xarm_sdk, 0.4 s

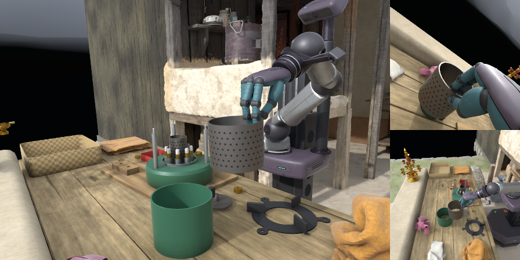R 669 334 254, 35 -7 -94, 92 -17 35, 0, tips 15 41 123, 24 52 125, 7 52 125, -10 42 56, -22 41 51. Base. Camera 1136 675 347, -64 -74 -19, -75 66 -4
arm.set_servo_cartesian([669.1, 333.6, 254.3, 159.2, 0.1, 79.4])
arm.set_gripper_position(0)
arm.move_thumb(15.0, 40.6, 122.9)
arm.move_index(23.9, 52.3, 125.2)
arm.move_middle(6.6, 52.3, 125.3)
arm.move_ring(-10.0, 42.0, 56.1)
arm.move_little(-21.7, 41.3, 51.0)
base.move(0.0, 0.0, 0.0)

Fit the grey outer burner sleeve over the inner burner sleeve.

arm.set_servo_cartesian([636.7, 236.5, 311.1, 159.1, 0.1, 78.5])
arm.move_thumb(23.7, 85.0, 91.7)
arm.move_index(16.4, 26.4, 110.1)
arm.move_middle(3.4, 27.1, 108.0)
arm.move_ring(-10.5, 41.5, 56.7)
arm.move_little(-21.3, 41.3, 50.9)
base.move(-0.1, 0.0, 0.0)
